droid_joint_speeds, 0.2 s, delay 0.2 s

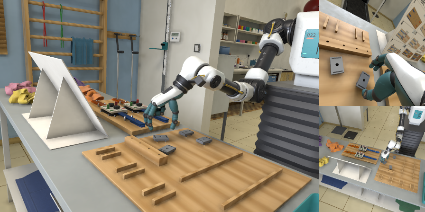R joints 39 -6 71 -24 -76 30, 637 -229 61, 0 0 -100, 88 -48 0, 60, tips 15 10 124, 24 84 126, 6 85 125, -10 40 66, -21 39 59. Torso joints 332. Base. Camera 1134 333 315, -63 -74 -24, -77 64 7

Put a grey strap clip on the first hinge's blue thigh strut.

[-0.05, 0.01, -0.16, -0.01, 0.20, 0.08, 0.38, 0.000, 0.000, 0.000, 0.000, 0.000, 0.000, 0.000, 0.000, 0.000, 0.000, 0.000, 0.000, 0.000, 0.000, 0.000, 0.000, 0.000, 0.000, 0.00]
